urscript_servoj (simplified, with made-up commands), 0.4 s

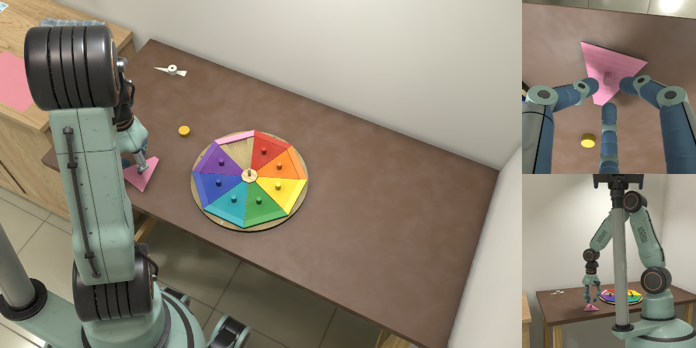R joints -37 8 131 -12 33 -18, 260 209 58, 0 0 -100, 43 90 0, 27, tips 0 -21 146, 19 11 147, -18 11 146. Torso joints 187. Base. Camera -188 -351 1025, 48 24 -84, 45 -89 0
servoj([-0.6455, 0.1428, 2.2785, -0.2082, 0.5771, -0.3134])
rq_move(207)
set_thumb([0.000, -0.021, 0.146])
set_index([0.019, 0.011, 0.147])
set_middle([-0.018, 0.011, 0.146])
set_torso([0.187])
set_base([0.000, 0.000, 0.0000])

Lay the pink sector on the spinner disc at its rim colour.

servoj([-0.6386, 0.1543, 2.2838, -0.2066, 0.5579, -0.3167])
rq_move(206)
set_thumb([0.000, -0.022, 0.146])
set_middle([-0.019, 0.011, 0.146])
